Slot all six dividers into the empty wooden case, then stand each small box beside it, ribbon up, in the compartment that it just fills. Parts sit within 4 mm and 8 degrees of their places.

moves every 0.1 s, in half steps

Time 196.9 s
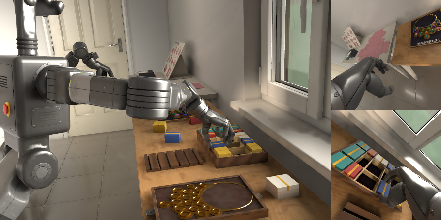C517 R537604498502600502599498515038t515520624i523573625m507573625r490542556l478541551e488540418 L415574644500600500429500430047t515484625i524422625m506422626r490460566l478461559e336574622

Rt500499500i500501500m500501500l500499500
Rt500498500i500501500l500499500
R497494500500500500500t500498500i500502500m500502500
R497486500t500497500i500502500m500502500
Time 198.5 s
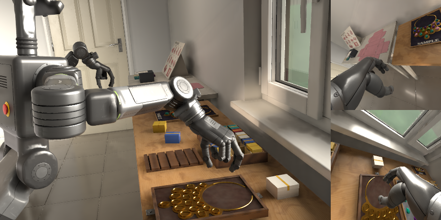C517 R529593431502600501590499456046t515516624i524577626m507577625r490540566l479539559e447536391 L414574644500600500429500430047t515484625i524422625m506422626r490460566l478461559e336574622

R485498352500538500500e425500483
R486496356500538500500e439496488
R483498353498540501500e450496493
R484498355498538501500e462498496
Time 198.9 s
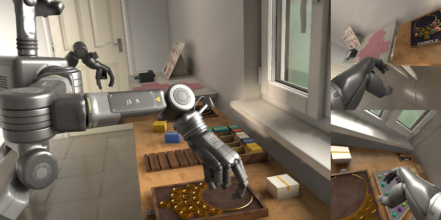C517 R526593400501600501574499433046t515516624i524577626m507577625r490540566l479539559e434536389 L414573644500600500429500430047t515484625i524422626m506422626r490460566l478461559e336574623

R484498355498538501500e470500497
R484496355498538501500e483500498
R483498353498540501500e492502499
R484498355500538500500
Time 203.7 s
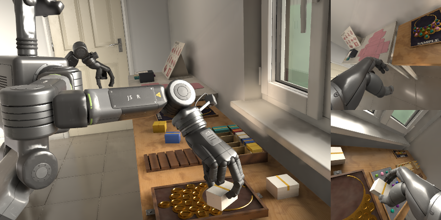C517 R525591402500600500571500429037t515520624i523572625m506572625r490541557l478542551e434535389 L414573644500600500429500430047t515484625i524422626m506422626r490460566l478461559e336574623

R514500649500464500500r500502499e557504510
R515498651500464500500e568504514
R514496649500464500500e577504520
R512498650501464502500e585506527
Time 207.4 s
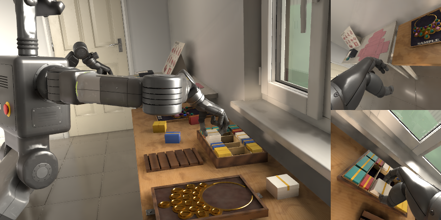C517 R535599511500600500599500514037t515520624i523572625m506572625r490543556l478542551e495541430 L415574644500600500429500430047t515484625i524422625m506422626r490460566l478461559e336574623

R498510501
R497510500
R499510498
R499508498
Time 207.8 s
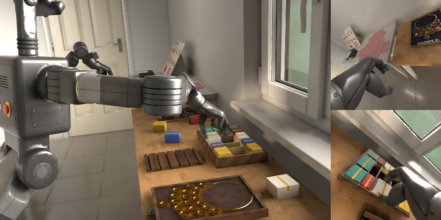C517 R535602511500600500599500514037t515520624i523572625m506572625r490543556l478542551e495542430 L415574644500600500429500430047t515484625i524422625m506422626r490460566l478461559e336574623

R499508498
R497510500
R497510500
hold
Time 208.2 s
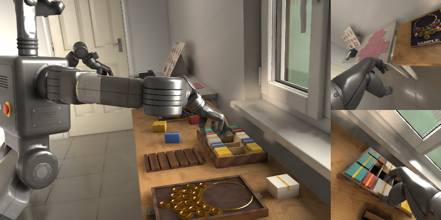C517 R535604511500600500599500514037t515520624i523573625m506572625r490543556l478542551e496543430 L415574644500600500429500430047t515484625i524422625m506422626r490460566l478461559e336574623

R499500498
hold
hold
Rt500505499i500498500m500497499
R499496498t500501500i500499500m500499500
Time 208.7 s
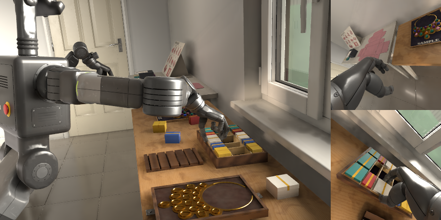C517 R535604511500600500599500514038t515520624i523573625m506572625r490543556l478542551e496543430 L415574644500600500429500430047t515484625i524422625m506422626r490460566l478461559e336574623

Rt500499500i500501500m500501500
Rt500499500i500502500m500502500
R498494501t500498500i500502500m500502500
R498486501t500497500i500503500m500503500
R500462497
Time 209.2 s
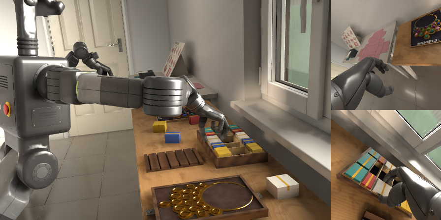C517 R535603511500600500599500514043t515517624i524575625m506575625r490543556l478542551e496543430 L415574644500600500429500430047t515484625i524422625m506422626r490460566l478461559e336574623

R505442486m500503500r500498504l500499503
R521444447i500501500
R538462407500498500500t500498500i500502500m500503500r500498507l501498506
R553480376t500493500i500508500m500507500l500499504
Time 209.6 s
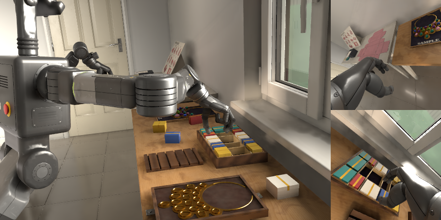C517 R539594502500600500599500514048t515515624i524577625m506578625r490541560l478540554e490540422 L415574645500600500429500430047t515484625i524422625m506422626r490460566l478461559e336574623

R557492365500496500500t500491500i500510500m500509500l500500503
R559496364r500500502l500500502
R558496367m500504500r500500502e445494446
R558498370499498498500e455500459
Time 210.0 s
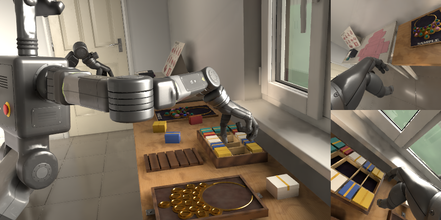C517 R551593474499600500599501516065t515507624i524587625m506587625r490541564l478540558e478537408 L415573644500600500429500430047t515484625i524422625m506422626r490460566l478461559e336574623

R558498367r500500502l501500501e462504469
R557498368499498498500e471500477
R553502371500498500500
R548506390
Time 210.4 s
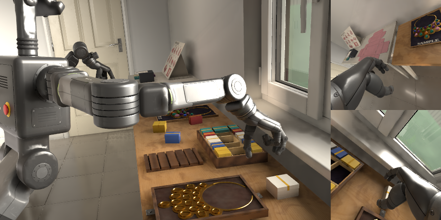C517 R562593451500600500598500518066t515506624i524587625m506588625r490541566l479540559e472538403 L415573644500600500429500430047t515484625i524422625m506422626r490460566l478461559e336574623

R539514411499498498500l500499501
R525522444
R512524469
R503518488
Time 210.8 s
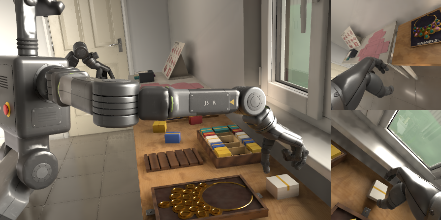C517 R569598434500600500598500519066t515506624i524587625m506588625r490540566l479539560e472538404 L415573644500600500429500430047t515484625i524422626m506422626r490460566l478461559e336574623

R499512496
R498504501
hold
hold
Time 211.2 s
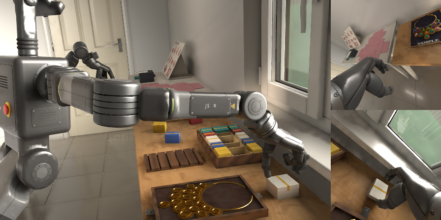C517 R569600433500600500598500519066t515506624i524587625m506588625r490540566l479539560e473538404 L415573644500600500429500430047t515484625i524422625m506422626r490460566l478461559e336574623

hold
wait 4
R500506503500498500500
R500516503
R500526503500498500500
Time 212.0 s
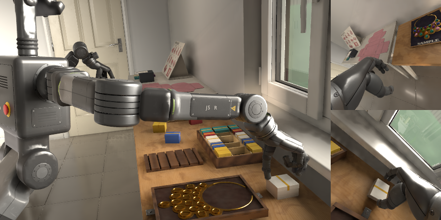C517 R570602434500600500598500519066t515506624i524587625m506588625r490540566l479539560e473538404 L415573644500600500429500430047t515484625i524422625m506422626r490460566l478461559e336574623

R498530501t500503500i500497500m500497500
R498524501t500505500i500495500m500495500
R497516500i500495500m500495500
Rt500504500i500495500m500495500
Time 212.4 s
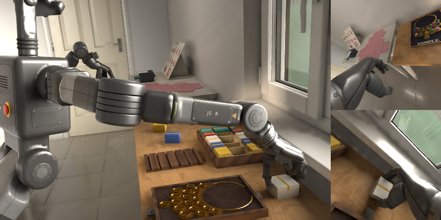C517 R570607434500600500598500520060t515509624i524584625m506584626r490540566l479539560e474538405 L415573644500600500429500430047t515484625i524422625m506422626r490460566l478461559e336574623

Rt500502500i500499500m500499500
Rt501506500i500497500m500497499r500500498l500501498
Rt501509500i500497500m500497499r500500497l501500497
Ri500496500m500496499l501500497
R498488501t500509500i500495500m500495500r500500497l501500497
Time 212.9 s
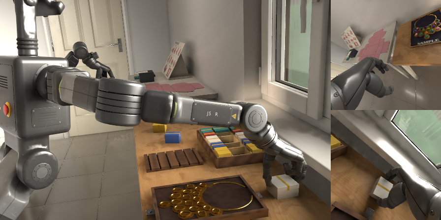C517 R569607434500600500598500520058t515510625i524583625m507583625r490540564l479539558e474538405 L415573644500600500429500430047t515484625i524422625m506422626r490460566l478461559e336574623

R498468501r500500497
R497438512500494500500l500500498
R491412532500482500500r499500497l500500498
R481418569500464500500
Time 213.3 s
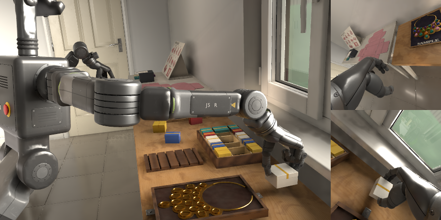C517 R569597436500600500597500525058t515510625i524582625m507583626r490540561l479539555e473537404 L415573644500600500429500430047t515484625i524422625m506422626r490460566l478461559e336574623

R470454604500444500500t501509499i499496500r500500497l500501498
R463486632500430500500
R462496640500424500500
R462498640500426500500r500501498l500501499
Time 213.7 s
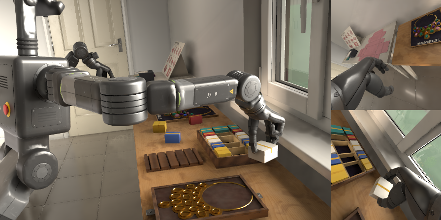C517 R563591460500600499576500565058t515510624i524583626m507583626r490540558l479540553e477538407 L415574644500600500429500430047t515484625i524422625m506422626r490460566l478461559e336574623

R460496641500424500500
R461498639501424502500
R462498637503426500500r499501499l500501499
R463498635502428499500e561502579
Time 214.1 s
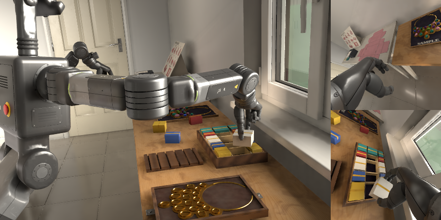C517 R555591489500600500533500595058t515510624i524583626m507583626r490541557l478541552e488539419 L415573644500600500429500430047t515484625i524422625m506422626r490460566l478461559e336574623

R464500626500432500500e557500587
R470502607500442500500t500509500r500502499e550500585
R475512581500456500500
R484514549502472499500
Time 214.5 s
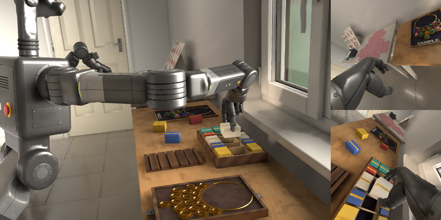C517 R550593511500600500492500600058t515510625i524583626m507583626r490543556l478542551e498539435 L415574645500600500429500430047t515484625i524422626m506422626r490460566l478461559e336575623

R492516519
R497514502
R498512497
R499506498
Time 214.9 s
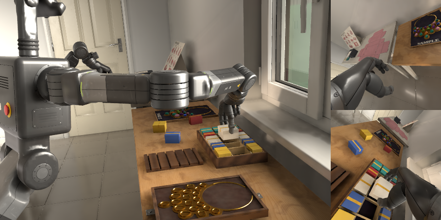C517 R549596514500600500486500599058t515510625i524583626m507583626r490543555l478542551e500541438 L415573644500600500429500430047t515484625i524422625m506422626r490460566l478461559e336574623

R500504500
hold
R497498500
hold
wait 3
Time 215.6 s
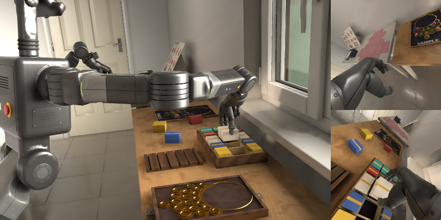C517 R549597514500600500487500599058t515510625i524583626m507583626r490543555l478542551e499541438 L415574644500600500429500430047t515484625i524422625m506422626r490460566l478461559e336575623

R497498500
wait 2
R499498498
R500500497
R500502497
R499504498
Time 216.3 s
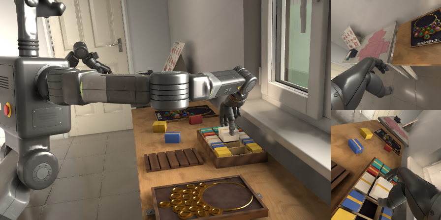C517 R549597514500600500487500599058t515510625i524583626m507583626r490543555l478542551e499541438 L415574644500600500429500430047t515484625i524422625m506422626r490460566l478461559e336575623

R497504500
R497506500
R497506500
R497508500
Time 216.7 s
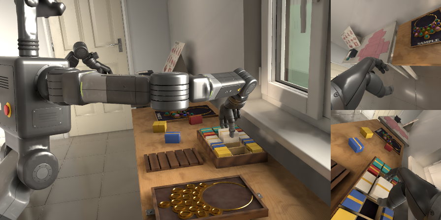C517 R549599513500600500487500599058t515510625i524583626m507583626r490543555l478542551e499542438 L415574644500600500429500430047t515484625i524422625m506422626r490460566l478461559e336575623

R497508500
R499508498
R499508498
R498510501
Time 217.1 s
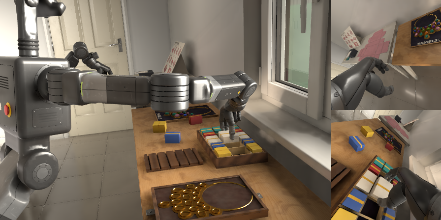C517 R549602513500600500487500599058t515510625i524583626m507583626r490543555l478542551e500542438 L415574644500600500429500430047t515484625i524422625m506422626r490460566l478461559e336575623

R498510501
R497508500
R497508500
Rt499509499i500496500
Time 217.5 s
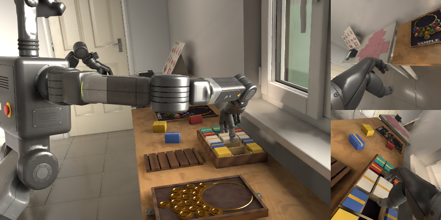C517 R549604513500600500487500599058t515510625i524583626m507583626r490543555l478542551e500543438 L415574644500600500429500430047t515484625i524422625m506422626r490460566l478461559e336575623

R499500498
R499500498498500501500
hold
hold
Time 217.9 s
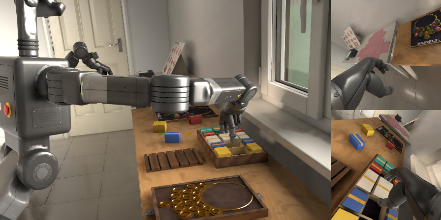C517 R549604513500600500487500599057t514510624i524583626m507583626r490543555l478542551e500543439 L415574644500600500429500430047t515484625i524422625m506422626r490460566l478461559e336575623

R497498500t500505500i500498500m500498500
Rt500501500i500499500m500499500
Rt500499500i500501500m500501500
R497496500t500499500i500502500m500502500
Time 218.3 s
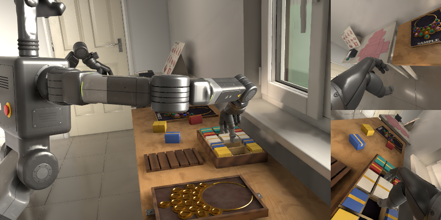C517 R549604513500600500487500599059t514509624i524583626m507583626r490543555l478542551e500543439 L415574644500600500429500430047t515484625i524422625m506422626r490460566l478461559e336575623

R497494500t500498500i500503500m500503500
R498486501t500498500i500503500m500503500
R498464501t500497500i500503500m500503500
R496444511500506500500r500499502l500499501
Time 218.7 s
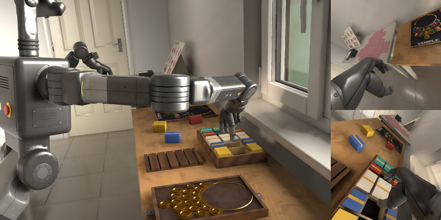C517 R549603514499600500487500599064t514507624i524586626m507586626r490543555l478542551e500542438 L415574644500600500429500430047t515484625i524422625m506422626r490460566l478461559e336575623

R483444548500526500500t501499500r500498506l501498505
R470458590500546500500t501502500i500499500m500498500r500497510l501497509e504478512
R460478614502556499500t501505500l501498507e510478527
R460490617502560499500t500502500
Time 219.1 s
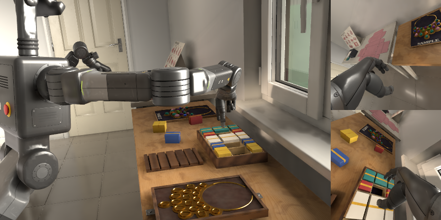C517 R545594525499600500508500600065t515507624i524587626m507587626r490540563l479539558e501538441 L415573644500600500429500430047t515484625i524422626m506422626r490460566l478461559e336574623

R461498611500560500500t500504500i500499500m500498500
R461496611500560500500t500499500m499500500
R460496614502562499500
R459498623502566499500m500501500e517500617
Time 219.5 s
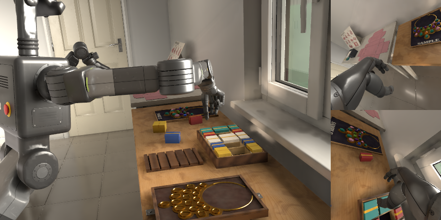C517 R537593552500600500552501585062t515509624i524586626m506585626r490540566l479539559e505535455 L415574644500600500429500430047t515484625i524422625m506422626r490460566l478461559e336574623

R458498628502570499500
R456500632500570500500
R460502624500566500500
R465510603500556500500
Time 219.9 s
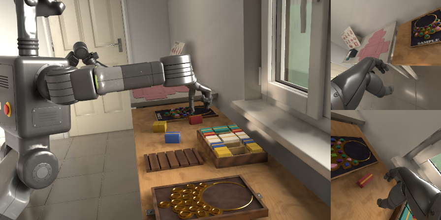C517 R529594578499600500585501552063t515508624i524586626m506586626r490540566l479539559e504536486 L415574645500600500429500430047t515484625i524422626m506422626r490460566l478461559e336574623

R473518577502544499500
R483522545500528497500e473510575
R491522522502516499500e482506543
R498516507500506500500e492506519
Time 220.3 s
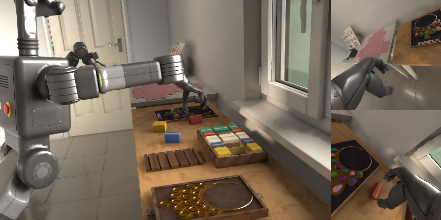C517 R525598590500600500595500531063t515508624i524586626m506586626r490540566l479539559e499538503 L414574645500600500429500430047t515484625i524422625m506422626r490460566l478461559e336574623

R500512500
hold
hold
hold
hold
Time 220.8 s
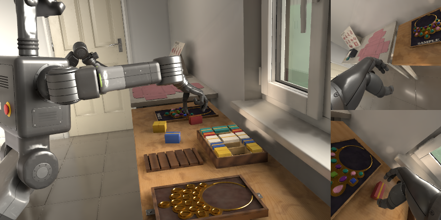C517 R525600590500600500595500531063t515508624i524586626m506586626r490540566l479539559e499539503 L414574645500600500429500430047t515484625i524422625m506422626r490460566l478461559e336574623

hold
R500498497
R501498494
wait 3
R502508496
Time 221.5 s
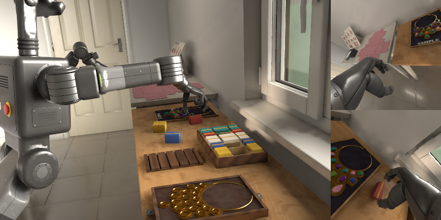C517 R525600590500600500595500531063t515508624i524586626m506586626r490540566l479539559e499539503 L414574645500600500429500430047t515484625i524422625m506422626r490460566l478461559e336574623

R504518495
R501526494
R500526497t500503500i500498500m500497500
R499524498t500505500i500496500m500495500
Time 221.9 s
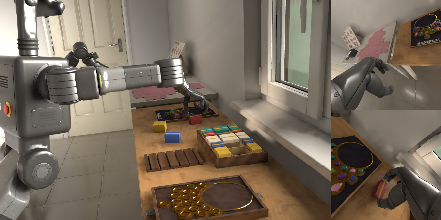C517 R525605589500600500595500531062t515508624i524586626m506585626r490540566l479539559e499542503 L414574645500600500429500430047t515484625i524422625m506422626r490460566l478461559e336574623

R500516497t500505500m500495500
R500506497t500505500i500496500m500495500
R500502497t500499500i500495500m500500499
Rt500499500i500500499m500499500
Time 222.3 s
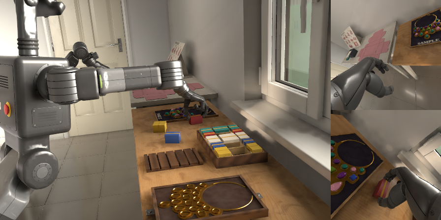C517 R525607589500600500595500531055t515511624i524582626m506582626r490540566l479539559e499543503 L414574645500600500429500430047t515484625i524422625m506422626r490460566l478461559e336574623

Rt500505500i500499500m500497500
Rt501511499i499498499m500495499r500500497l500500498
R499486498i499496500l501500497
R499468498m500495499r500500497
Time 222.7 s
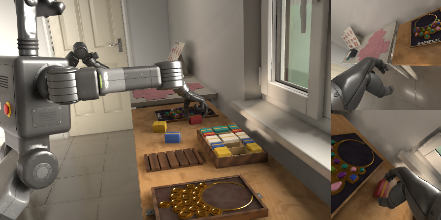C517 R525607589500600500595500531054t515513624i523581625m506581625r490540564l479539558e499543503 L414574645500600500429500430047t515484625i524422625m506422626r490460566l478461559e336574623

R503440488502502499500i500495500r500500497l501501497
R511414467t500508500r500500497e513454468
R523418433500506500500l500500498e522454439
R535452397500508500500i500496500r500501497l500500498e528470410
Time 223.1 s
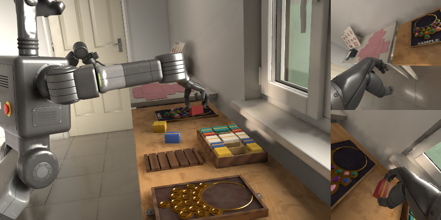C517 R527592583501600500596499529054t515512624i524581625m507581625r490540560l479539555e502535496 L414573645500600500429500430047t515484625i524422626m506422626r490460566l478461559e336574623

R545490372500510503500e528492387
R549498364500510503500t500509499r500501497l500501498e521498380
R549498364498510501500e511502380
R548496363500512500500e502502382
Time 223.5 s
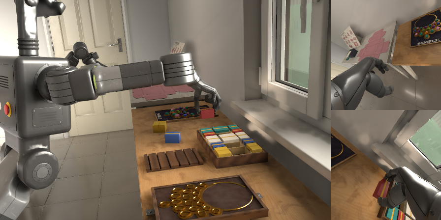C517 R537591557500600500597500522054t515512624i524581625m507581625r490541557l479540552e506534472 L415574645500600500429500430047t515484625i524422625m506422626r490460566l478461559e336574623

R545498369500512500500r499501499l500501499e494504388
R542502379500510500500e488504400
R535506399500508500500
R524512425498506501500r500502499l500501499
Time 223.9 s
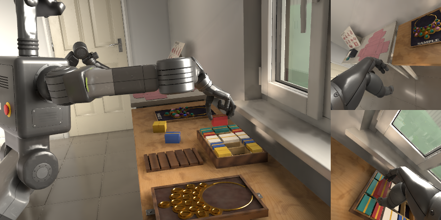C517 R545592534500600501599500516054t515512624i524581625m507581625r490542557l478541552e504535450 L415574644500600500429500430047t515484625i524422625m506422626r490460566l478461559e336574623

R514516455
R505518479
R501516494
R498510501
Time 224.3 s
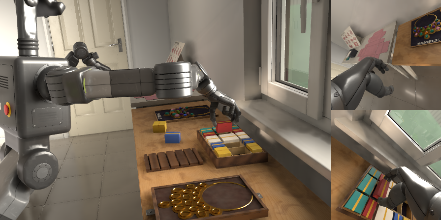C517 R548596526499600500599501514054t515512624i524581625m507581625r490543556l478542551e502537446 L415574644500600500429500430047t515484625i524422625m506422626r490460566l478461559e336574623

R498506501
R497504500
hold
hold
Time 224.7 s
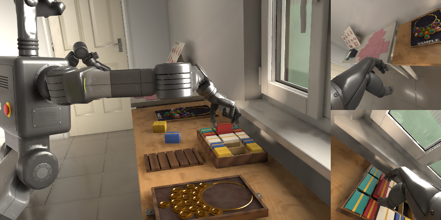C517 R547597526499600500599501514054t515512624i524581625m507581625r490543556l478542551e503537446 L415574644500600500429500430047t515484625i524422625m506422626r490460566l478461559e336574623

hold
hold
hold
R498498501
hold
R497498500
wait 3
R499498498502500499500
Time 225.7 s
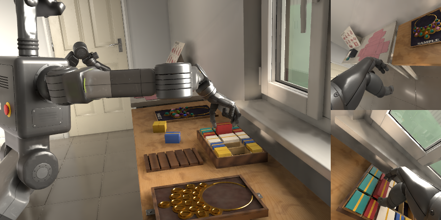C517 R547597526500600500599500514054t515512624i524581625m507581625r490543556l478542551e503537446 L415574644500600500429500430047t515484625i524422625m506422626r490460566l478461559e336574623

R498498497503498498500
R498500497
R498504497
R499506498
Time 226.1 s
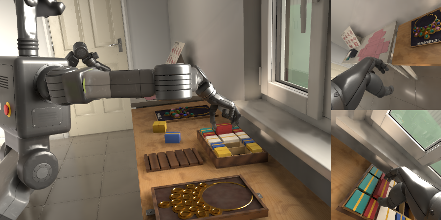C517 R547598526500600501599499515054t515512624i524581625m507581625r490543556l478542551e502538445 L415574644500600500429500430047t515484625i524422625m506422626r490460566l478461559e336574623

R499506498
R499506498
R497508500
R497510500
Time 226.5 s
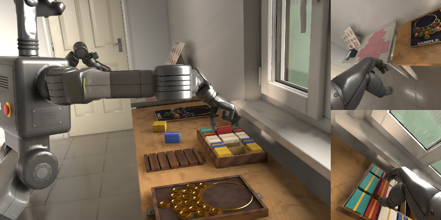C517 R547600526500600501599499515054t515512624i524581625m507581625r490543556l478542551e502538445 L415574644500600500429500430047t515484625i524422626m506422626r490460566l478461559e336574623

R499510498
R499508498
hold
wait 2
Rt500504500i500498500m500498500
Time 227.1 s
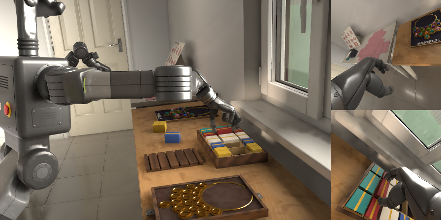C517 R547602526500600501599499515054t515512624i524581625m507581625r490543556l478542551e502539446 L415574644500600500429500430047t515484625i524422625m506422626r490460566l478461559e336574623

Rt500499500i500501500m500501500
hold
R500496500t500498500i500502500m500502500
R500492500t500498500i500502500m500502500
